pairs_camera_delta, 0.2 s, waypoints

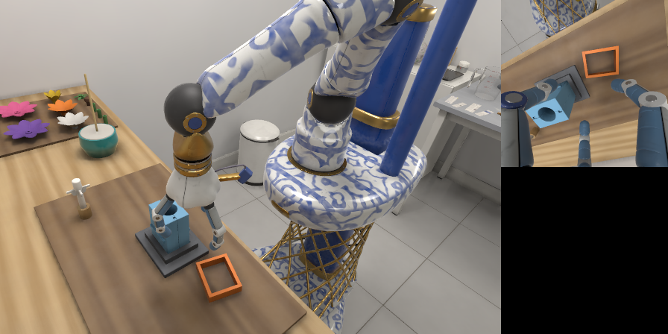R -105 112 618, -8 77 64, -24 60 -76, 91, tips 0 -54 146, 46 27 147, -46 27 147. Base. Camera 602, 9 -81 -59

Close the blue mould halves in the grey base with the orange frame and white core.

position x=+25 y=+26 z=+3 rotation rx=-2.4 ry=+7.7 rz=+6.1 grip=+4 thumb thumb_x=+0 thumb_y=-2 thumb_z=+0 index index_x=+2 index_y=+1 index_z=+0 middle middle_x=-2 middle_y=+1 middle_z=+0
